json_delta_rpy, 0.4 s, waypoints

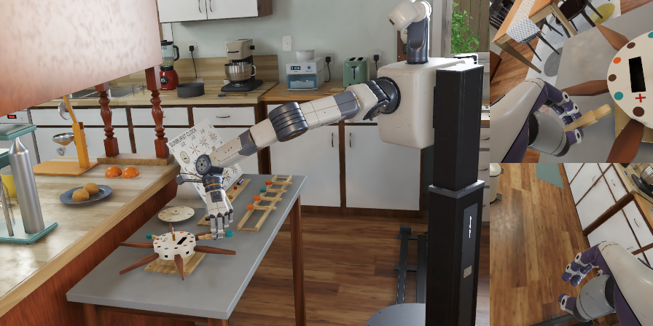R 499 -269 1016, 0 0 -100, 100 1 0, 17, tips 15 31 124, 24 63 126, 6 64 125, -10 40 66, -21 39 60. L 245 748 872, 0 -1 -100, 91 -41 1, 6, tips 15 -35 124, 24 -56 125, 7 -56 125, -10 -43 56, -22 -42 51. Base. Camera -1082 1573 1593, 77 -56 -30, -60 -79 -8

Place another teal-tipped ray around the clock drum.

{"right": {"position": {"x": -0.2, "y": -0.5, "z": 0.0}, "thumb": {"thumb_x": 0.1, "thumb_y": -0.2, "thumb_z": 0.0}, "middle": {"middle_x": 0.0, "middle_y": 0.1, "middle_z": 0.0}, "ring": {"ring_x": -0.1, "ring_y": 0.0, "ring_z": -0.2}, "little": {"little_x": 0.2, "little_y": -0.1, "little_z": 0.1}}, "left": {"position": {"x": 0.0, "y": -1.2, "z": -16.3}, "rotation": {"roll": 0.3, "pitch": 0.0, "yaw": -0.2}, "grip": 0.00, "thumb": {"thumb_x": 1.6, "thumb_y": -15.6, "thumb_z": -5.8}, "index": {"index_x": -2.2, "index_y": 8.7, "index_z": -2.8}, "middle": {"middle_x": -1.1, "middle_y": 7.0, "middle_z": -3.6}, "ring": {"ring_x": -0.1, "ring_y": 0.6, "ring_z": 0.2}, "little": {"little_x": 0.4, "little_y": 0.0, "little_z": 0.0}}, "base": {"forward": 0.0, "left": 0.1, "turn_left": 0.0}}
